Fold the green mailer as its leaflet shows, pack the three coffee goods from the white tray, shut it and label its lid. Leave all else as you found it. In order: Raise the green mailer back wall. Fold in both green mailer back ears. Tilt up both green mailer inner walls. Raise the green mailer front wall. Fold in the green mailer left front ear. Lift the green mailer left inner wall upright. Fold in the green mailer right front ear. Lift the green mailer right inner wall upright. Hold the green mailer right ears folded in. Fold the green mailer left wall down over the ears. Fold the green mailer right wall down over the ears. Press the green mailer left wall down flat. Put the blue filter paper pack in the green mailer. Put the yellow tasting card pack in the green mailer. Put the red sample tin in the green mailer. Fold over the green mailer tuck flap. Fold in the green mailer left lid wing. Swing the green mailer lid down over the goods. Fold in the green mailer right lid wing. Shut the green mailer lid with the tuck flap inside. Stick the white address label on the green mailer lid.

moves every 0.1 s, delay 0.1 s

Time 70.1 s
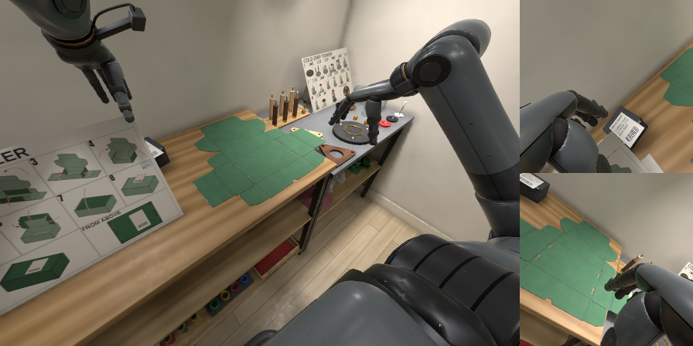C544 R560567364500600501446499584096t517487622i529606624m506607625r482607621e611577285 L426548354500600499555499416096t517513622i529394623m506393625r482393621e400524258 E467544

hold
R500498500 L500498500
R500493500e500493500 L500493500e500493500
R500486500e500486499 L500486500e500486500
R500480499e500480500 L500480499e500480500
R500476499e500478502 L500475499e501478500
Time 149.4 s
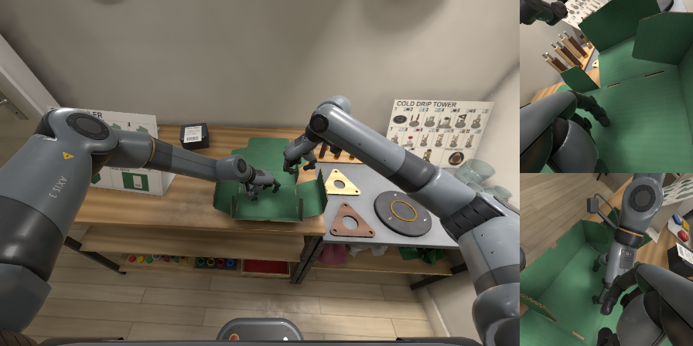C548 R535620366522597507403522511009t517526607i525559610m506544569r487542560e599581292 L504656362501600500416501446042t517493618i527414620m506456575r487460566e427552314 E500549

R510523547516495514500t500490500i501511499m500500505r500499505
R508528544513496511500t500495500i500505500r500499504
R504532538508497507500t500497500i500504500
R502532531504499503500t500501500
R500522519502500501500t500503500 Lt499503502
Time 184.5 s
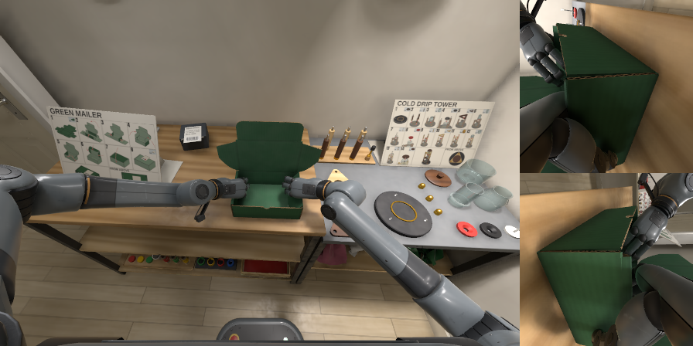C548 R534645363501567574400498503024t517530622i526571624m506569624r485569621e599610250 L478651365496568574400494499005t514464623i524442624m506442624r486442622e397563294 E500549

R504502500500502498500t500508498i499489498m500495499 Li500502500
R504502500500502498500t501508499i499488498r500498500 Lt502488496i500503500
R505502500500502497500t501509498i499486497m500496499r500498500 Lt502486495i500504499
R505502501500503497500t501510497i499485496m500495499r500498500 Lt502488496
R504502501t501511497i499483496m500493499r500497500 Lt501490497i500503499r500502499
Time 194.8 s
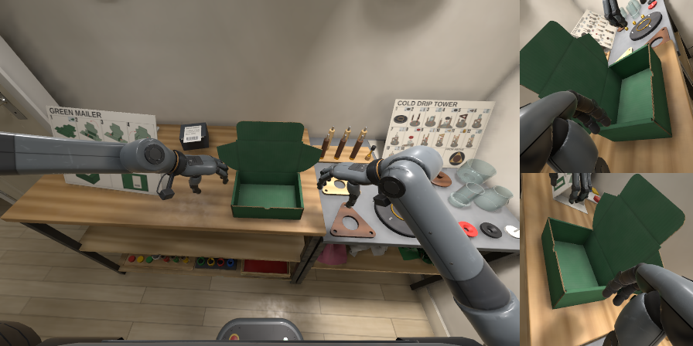C549 R556619337498600502433497574076t517500623i528593624m506593624r483593621e605606243 L464623349498598520410507457066t517494623i527412625m506411624r484411621e388532282 E500549

L522509517515522506500t500495500i500505500m500507500r501507500
L521510517516522506500t500496500i500505500m500505500r500505500
L520512517516521506500t500493500i499508500m500507500r501507500
L516518514518516505500t500491500i500505500
L512525511520510504500t500494500i499507500m500508500r501508500
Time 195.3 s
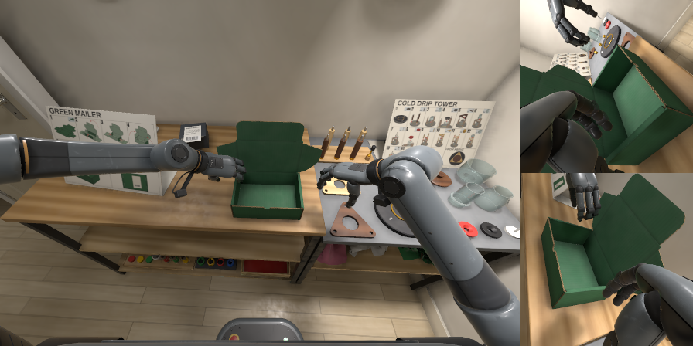C548 R556619338498600502433497574076t517500623i528593624m506593624r483593621e605606243 L475629359500588547400502497048t517485623i526421625m506420624r484420621e392546290 E500549

L506531506520505502500t500492500m500505500r500505500
L502532504518501501500t500495500i500505500m500507500r500505500
L500528503513499500500t500497500i500505500r500506500
L500523503508499500500t500497500i500505500m500504500
L500521503505499500500t500497500i500505500m500504500r500506500
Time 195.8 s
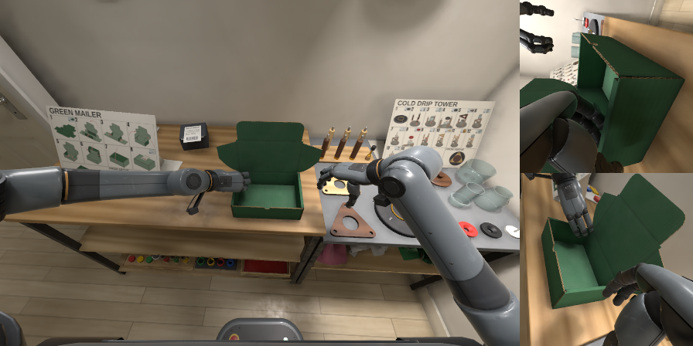C548 R556619338498600502433497574076t517500623i528593624m506593624r483593621e605606243 L478644363501570571400498503031t517477624i526429625m506429624r485429621e393563290 E500549

L501517503504499500500t500496500i500505500m500504500r501506500
L501511501t500496500i500505500m500504500r501506500
L500505500t500496500i500505500m500504500r501506500
L499504500t500496500i500505500m500504500
L499504500t500496500i500504500m500504500
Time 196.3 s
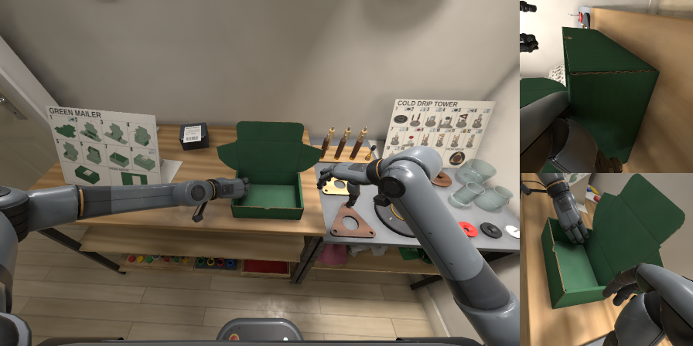C548 R556619338498600502433497574076t517500623i528593624m506593624r483593621e605606243 L478650365500567574400498502019t517472624i525437625m506435624r486438621e393570288 E500549

Lt500495500m500504500
Lt500495499i500503499m500501500
L499503500501500501500t501483494i499511496m500505498
Lt503474489i499517494m500507497r501506500
Lt503478491i499514495
